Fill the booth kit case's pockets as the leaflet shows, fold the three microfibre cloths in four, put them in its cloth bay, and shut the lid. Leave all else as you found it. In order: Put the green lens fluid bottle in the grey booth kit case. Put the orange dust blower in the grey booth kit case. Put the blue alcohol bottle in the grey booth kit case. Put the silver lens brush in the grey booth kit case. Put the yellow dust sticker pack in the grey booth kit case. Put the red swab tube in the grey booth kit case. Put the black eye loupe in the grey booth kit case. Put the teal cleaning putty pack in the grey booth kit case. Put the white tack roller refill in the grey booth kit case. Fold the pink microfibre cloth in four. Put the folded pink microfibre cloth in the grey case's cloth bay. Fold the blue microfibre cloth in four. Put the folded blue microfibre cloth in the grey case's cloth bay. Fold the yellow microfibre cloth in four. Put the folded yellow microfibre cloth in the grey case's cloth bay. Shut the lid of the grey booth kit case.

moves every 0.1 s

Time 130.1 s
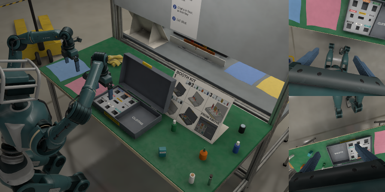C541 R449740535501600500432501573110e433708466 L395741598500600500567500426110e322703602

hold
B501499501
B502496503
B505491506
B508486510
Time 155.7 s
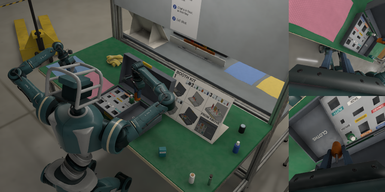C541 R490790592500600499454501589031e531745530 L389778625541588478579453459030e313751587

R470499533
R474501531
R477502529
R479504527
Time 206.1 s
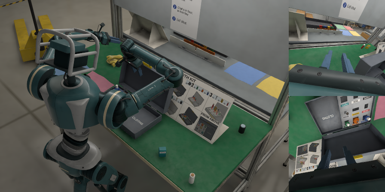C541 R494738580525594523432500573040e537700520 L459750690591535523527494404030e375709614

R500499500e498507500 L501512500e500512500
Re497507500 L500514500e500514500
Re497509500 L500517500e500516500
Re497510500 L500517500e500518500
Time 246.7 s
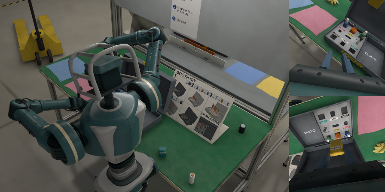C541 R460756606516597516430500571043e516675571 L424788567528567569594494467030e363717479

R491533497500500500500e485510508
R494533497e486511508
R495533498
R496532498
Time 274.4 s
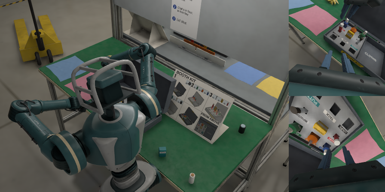C541 R444791619496597522402500481036e506700577 L424788567528567569594494467030e363719478

R512453495500510500500
R514451495500511500500
R516453495500512500500
R518456495500513500500
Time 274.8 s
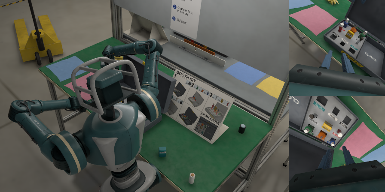C541 R450769616499597523400499498036e514691571 L424788567528567569594494467030e363719478

R522463496499515500500
R525470497499516500500
R527476497500517501500
R529479497501517501500e524497490
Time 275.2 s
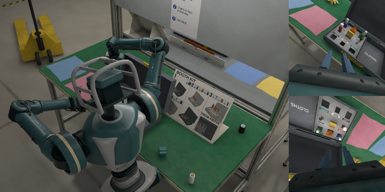C541 R460755615503597522402498520036e522686566 L424788567528567569594494467030e363719478

R530480497500518501500
R530480498500518501500
R530480498500518501500
R530481497500517501500
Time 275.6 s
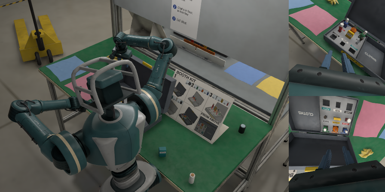C541 R473747614506597522411496545036e532686562 L424788567528567569594494467030e363719478

R530481497500517501500
R530481497501518501500
R531482497501518501500
R533484496501517502503
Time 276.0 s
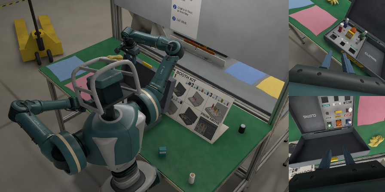C541 R485739612509597521425493566036e541686557 L424788567528567569594494467030e363719478

R536489496501517502500
R539494495502517501505
R542498494502517501500
R544500494502517501500
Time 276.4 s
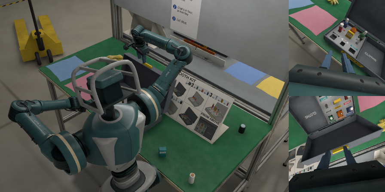C541 R501736610511597521444489582041e552690551 L424788567528567569594494467030e363719478

R544501494502517501500
R544501494502517501504e524511478
R544501493502517501500e522507475
R545501493503517501500e519503473
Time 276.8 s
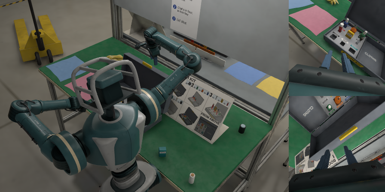C541 R520737608514597521466485593045e563695543 L424788567528567569594494467030e363719478

R545501493503517501500
R545501494502517501504
R545500494502517502500
R544500493502517502500
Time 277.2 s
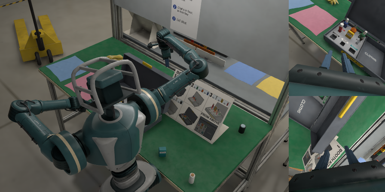C541 R536737606516597520487481597049e569696531 L424788567528567569594494467030e363719478

R544500493503517501500
R544501494503517501504
R544501493502517501500
R544501493502517502500
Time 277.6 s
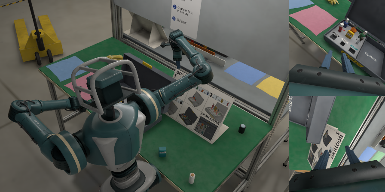C541 R557738602518596520515477596053e572696522 L424788567528567569594494467030e363719478

R544501492503517502500
R543501489503517502500
R542501485504517502500
R541501482504517502503e509514479
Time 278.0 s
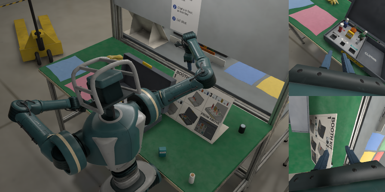C541 R575738598519596519539474589053e574697514 L424788567528567569594494467030e363719478

R540501478504517502500e510520478
R539503476504517502500e511525479
R540502475505517502500e507518476
R539502475505517503500e506518479
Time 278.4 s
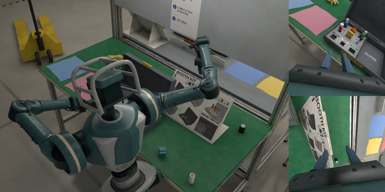C541 R592739589521596521560471574056e578706505 L424788567528567569594494467030e363718478

R539502475505517503500e505519481
R539503476504517503500e504517484
R540503476504517502500e502512485
R539502475505517502500e503517488
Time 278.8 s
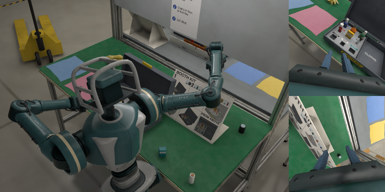C541 R608741578522595522578470555056e580712497 L424788567528567569594495467030e363718478

R539502475505517503500e502518489
R539502475505517503500e501511491
R540502475504517502500
R539503475505517502500
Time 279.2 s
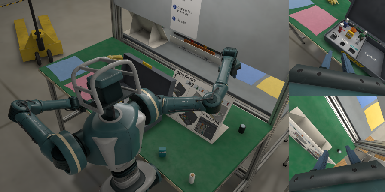C541 R625742568523595523590470532056e580717493 L424788567528567569594495467030e363718478

R537506475505517503500e500509495
R535509473505516504500e502515498
R530516472506514506500e503524498
R526522471507512507500e502530496
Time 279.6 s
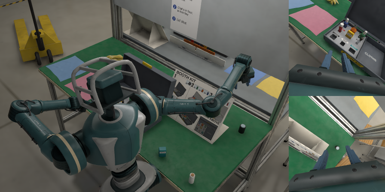C541 R639746557522594525596475508056e581723492 L424788567528567569594494467030e363719478

R522528470507511508500e502535497
R519531469507510508500e500535498
R518532468508510509500e500532501
R518531469508510509500e498525501
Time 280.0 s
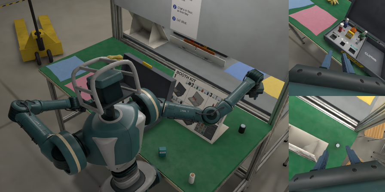C541 R648758544515593533599487492056e581738491 L424788567528567569594495467030e363718478

R517530472507509508500e499515501
R514525476505507506500e499508500
R510517483504505505500
R506511490502504503500
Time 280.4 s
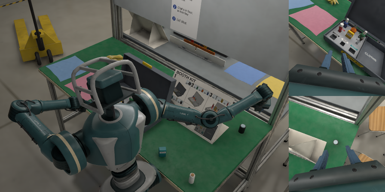C541 R654769534509592539598499480056e581742492 L424788567528567569594495467030e363719478

R503505496501502501500
hold
hold
hold
hold
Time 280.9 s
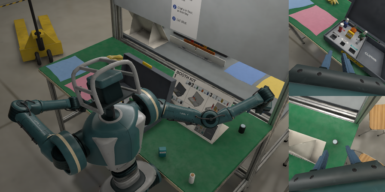C541 R654770533508591540598500479056e581742492 L424788567528567569594494467030e363719478

R500503500
R500507502
R500515504
R501522506
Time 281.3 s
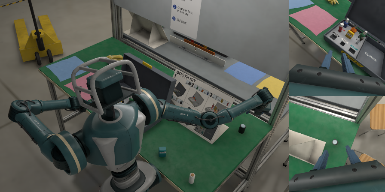C541 R654775534509591540598500479056e580744492 L424788567528567569594494467030e363719478

R500529506
R500532507
R500533508
R500533508
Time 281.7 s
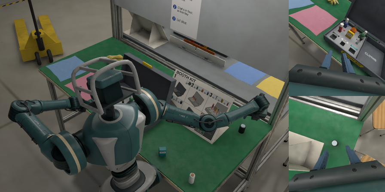C541 R654788538508591540598500479056e579750494 L424788567528567569594494467030e363719478

R500531508
R500526506
R500518505
R500511503
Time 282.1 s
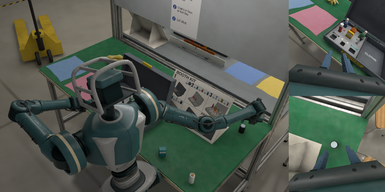C541 R654797540508591540598500479056e578755496 L424788567528567569594495467030e363719478

R500505501
hold
R500500500
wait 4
R500500501
hold
hold
hold
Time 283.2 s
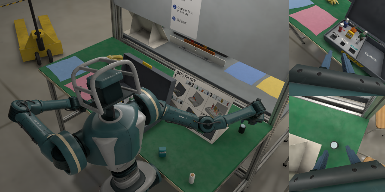C541 R654798540508591540598500479056e578755496 L424788567528567569594494467030e363719478

R500502501
R499505503
R498510507
R498515510500500500497
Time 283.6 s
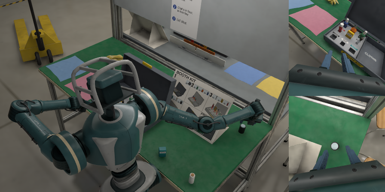C541 R654801542508591540598500479056e578756497 L424788567528567569594494467030e363719478

R498519511
R498521511
R498520509
R499518507500500500496
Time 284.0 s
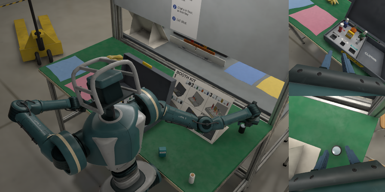C541 R653809546508591540598500479053e577760500 L424788567528567569594494467030e363719478

R500516504
R500513502
R500509501
R500505500
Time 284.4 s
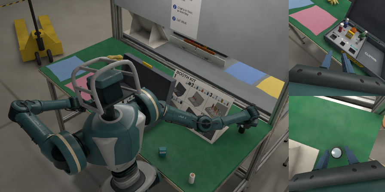C541 R653815548508591540598500479049e577761502 L424788567528567569594495467030e363719478

R500503500
R500501500
hold
hold
R500500500500500500496
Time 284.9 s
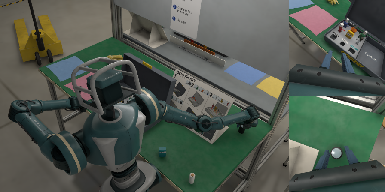C541 R653815548508591540598500479049e577761503 L424788567528567569594494467030e363719478

hold
hold
R500500500500500500496
hold
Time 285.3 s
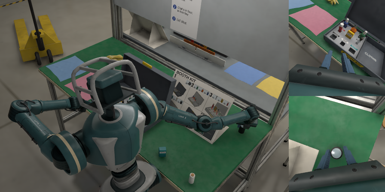C541 R653815548508591540598500479041e577761503 L424788567528567569594494467030e363719478

R500500500500500500496
hold
R500500500500500500496
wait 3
R500500500500500500496
hold
hold
R500498499
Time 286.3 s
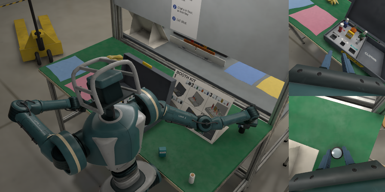C541 R653815548508591540598500479035e577761503 L424788567528567569594494467030e363719478

R500496499
R500492498
R500488497
R501483495e500498495
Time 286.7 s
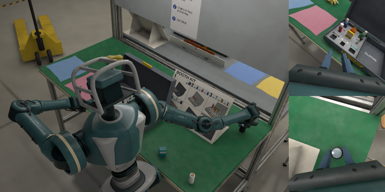C541 R653811547508591540598500479035e577760501 L424788567528567569594494467030e363719478

R500480493e500497494
R500478490e500496490
R500476486e501493487
R499475483e500496489
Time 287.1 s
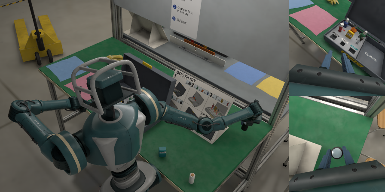C541 R653802542509591540598500479035e577759497 L424788567528567569594494467030e363719478

R499474482e499500495
R499474481e499501498
R499474481e500498498
R499476483e501496498
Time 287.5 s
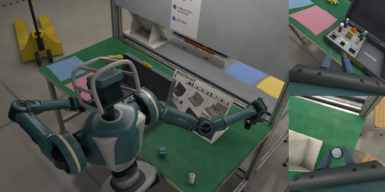C541 R653790534508591540598500479035e577758495 L424788567528567569594495467030e363718478

R499480486e502495498
R500486490e501496498
R500491493e501497499
R500496497
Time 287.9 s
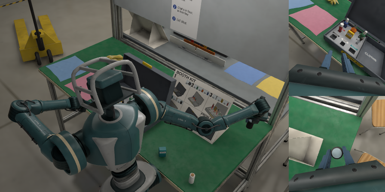C541 R653785530508591540598500479035e578757494 L424788567528567569594494467030e363719478

hold
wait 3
B501501498
B502503493
B504505486
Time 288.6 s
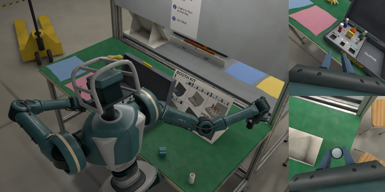C541 R653785529509591540598500478035e577757494 L424788567528567569594495467030e363719479

B507508478
B509512471
B511515463
B513518456
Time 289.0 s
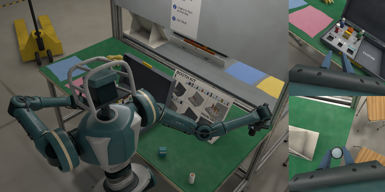C541 R652785516511591539596500472035e574757485 L427788570533567567592495461030e359719487

B515520449
B517522444
B518524438
B520526433
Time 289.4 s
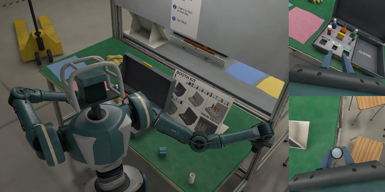C541 R647785483518591537590500455035e566757467 L435788575544567560583495445030e354719504

B522528428
B524529424
B525530420
B525531417
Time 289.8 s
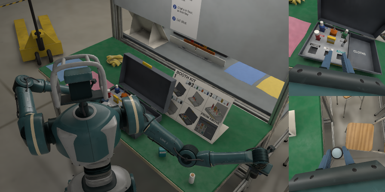C541 R633785443525591532578500437035e550756446 L446788580556567549569495428030e351718528

B526532415
B526533414
B527534413
B527533413
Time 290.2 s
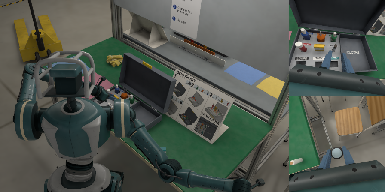C541 R607785403533591525560500420035e527756426 L459788582566567534549495413030e355718555

B527533414
B526532415
B525532417
B525531419
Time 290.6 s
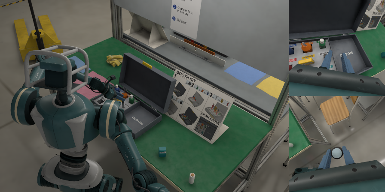C541 R571785371538591516538500407035e500756413 L473788581573567516526495404030e365718581

B524530423
B522528427
B520526432
B519524437
